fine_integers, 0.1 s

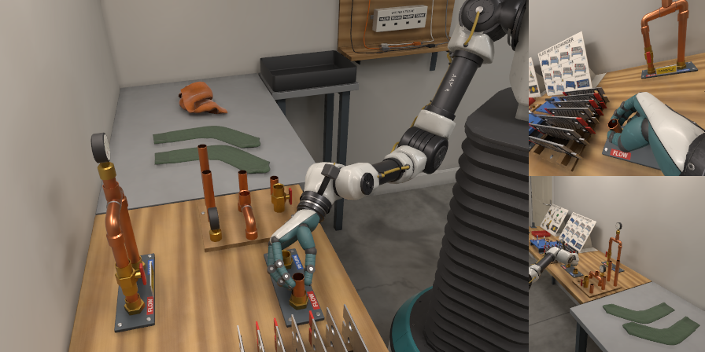R 681 -211 866, 50 67 -55, 80 -60 1, 16, tips 16 32 124, 21 61 126, 4 63 125, -13 58 121, -28 59 109. Base. Camera 1144 163 1447, -62 -60 -52, -68 74 -4
68149,-21127,86581,-21864,-11040,-11793,1550,1576,3159,12431,2140,6148,12557,407,6271,12481,-1292,5752,12092,-2780,5883,10932,0,0,0

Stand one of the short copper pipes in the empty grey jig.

68097,-21107,86780,-21859,-11039,-11799,104,1576,4059,12231,2040,5548,12357,416,5919,12353,-1297,5715,12084,-2774,5878,10934,10,6,2
